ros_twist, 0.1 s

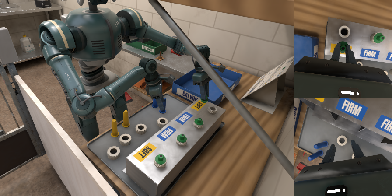R 442 47 147, 30 22 -93, 60 -80 0, 50. L 577 209 183, 34 -2 -94, -6 -100 0, 18. Base. Camera 844 -551 690, -52 62 -58, 75 67 5

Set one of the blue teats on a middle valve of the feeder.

right_twist: {linear: {x: -0.185, y: 0.144, z: -0.040}, angular: {x: -0.01, y: -0.02, z: 0.45}}
right_gripper: {position: 0.050}
left_twist: {linear: {x: 0.006, y: 0.004, z: 0.002}, angular: {x: 0.00, y: 0.00, z: 0.00}}
left_gripper: {position: 0.012}
cmd_vel: {linear: {x: 0.000, y: 0.000}, angular: {z: 0.00}}
